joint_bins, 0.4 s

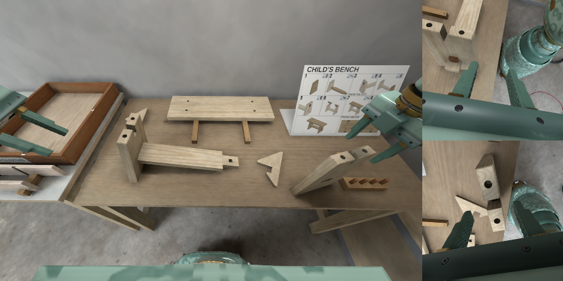R joints 109 82 -91 124 -124 119 -104, 380 -374 1020, 1 0 -100, -96 -29 -1, 64. L joints 92 93 -75 115 -81 100 -100, 363 346 1062, 0 -62 -78, -100 2 -1, 46. Torso joints 300. Base. Head 0 52. Camera 157 0 1328, 61 0 -79, 0 -100 0

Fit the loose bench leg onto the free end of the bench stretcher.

105 130 120 130 126 94 145 127 128 128 128 128 128 128 128 106 128 128 128 128 128 128
